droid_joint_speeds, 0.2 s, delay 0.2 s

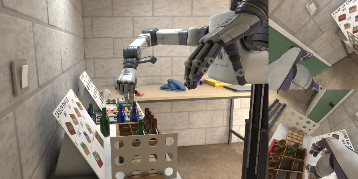R joints 95 48 -109 115 90 -37 -7, 476 -84 234, 2 1 -100, 32 95 2, 30, tips 15 24 125, 24 69 125, 7 69 126, -10 41 66, -22 39 59. L joints 110 112 -85 134 -93 78 -157, 348 430 389, 0 0 -100, -100 0 0, 96, tips 15 12 123, 21 -106 124, 4 -106 125, -13 -107 122, -28 -104 102. Torso joints 796. Base. Camera 580 895 467, -12 -97 -19, -99 13 -2

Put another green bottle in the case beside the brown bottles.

[-0.21, 0.32, 0.21, -0.46, 0.48, -0.18, -0.80, 0.69, 0.000, 0.000, 0.000, 0.000, 0.000, 0.000, 0.000, 0.000, 0.000, 0.000, 0.000, 0.000, 0.000, 0.000, 0.000, 0.00, -0.02, 0.02, 0.01, 0.01, 0.02, 0.02, 0.00, 0.000, 0.000, 0.000, 0.000, 0.000, 0.000, 0.000, 0.000, 0.000, 0.000, 0.000, 0.000, 0.000, 0.000, 0.000, -0.006, 0.000, 0.000, 0.00]
